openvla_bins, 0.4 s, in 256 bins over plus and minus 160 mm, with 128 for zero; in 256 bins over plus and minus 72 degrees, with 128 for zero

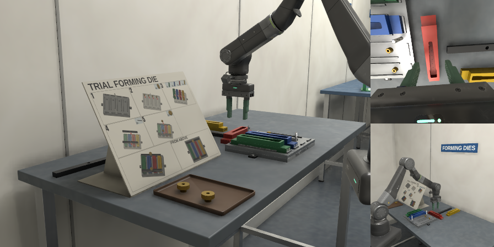R 196 -31 1440, 0 98 21, -83 -11 54, 54. Base. Camera 358, 0 -98 -21

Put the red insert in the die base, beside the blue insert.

128 147 131 128 128 128 125 128 128 128
